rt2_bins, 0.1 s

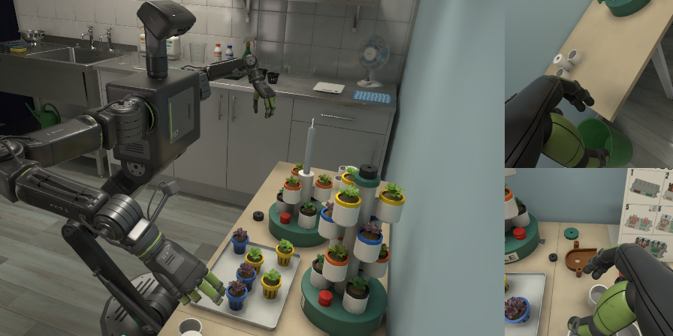R 401 -493 182, 17 46 -87, 93 -37 -2, 62, tips 15 8 125, 24 85 126, 7 85 125, -10 40 66, -21 39 59. L 203 537 213, 0 0 -100, -86 50 0, 62, tips 15 -9 125, 24 -85 125, 6 -85 125, -10 -40 66, -21 -39 59. Base. Camera 649 -1027 734, -26 86 -44, 95 32 6

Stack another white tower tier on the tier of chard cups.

0 127 116 115 130 125 119 90 128 128 128 128 128 128 128 128 128 128 128 128 128 128 128 128 128 128 128 128 128 91 128 128 128 128 128 128 128 128 128 128 128 128 128 128 128 128 128 128
